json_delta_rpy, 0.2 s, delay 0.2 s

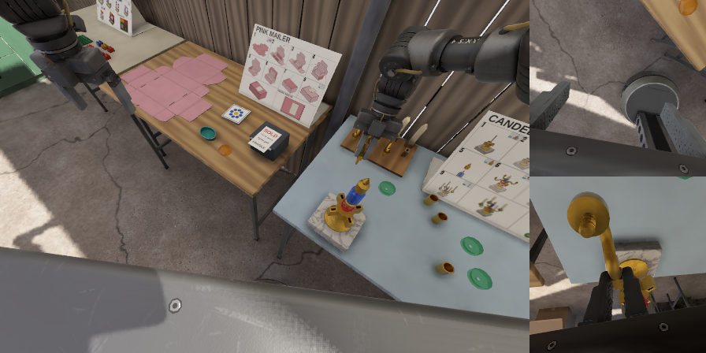R 560 -231 184, -35 13 -93, -34 -94 0, 14. L 474 421 364, 0 0 -100, 0 -100 0, 110. Base. Camera 120 9 686, 54 7 -84, 12 -99 0

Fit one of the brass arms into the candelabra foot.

{"right": {"position": {"x": -27.6, "y": 19.4, "z": 2.4}, "rotation": {"roll": 0.0, "pitch": 0.0, "yaw": 22.1}, "grip": 0.00}}
